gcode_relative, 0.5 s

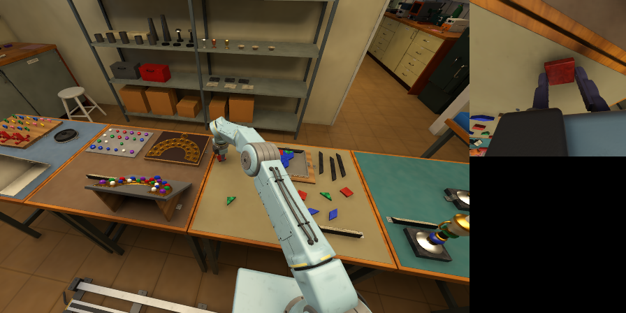R 665 372 26, 0 0 -100, 81 59 0, 38. Base. Camera 21 199 703, 70 12 -71, 17 -99 0

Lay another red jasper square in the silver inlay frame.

G91 G1 X14.4 Y-78.6 Z33.1 A0.3 B-1.4 C-7.2 S0.5
